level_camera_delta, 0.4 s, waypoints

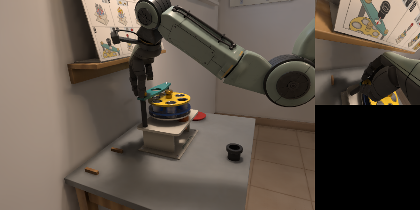R -64 173 653, -1 100 1, -31 -1 95, 13, tips 23 41 148, 32 70 149, 5 76 151, -13 52 67. Camera 397, -2 32 95, 100 6 0

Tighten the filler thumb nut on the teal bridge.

R502500500500501499503t488497499i501501500m500500500r500499500
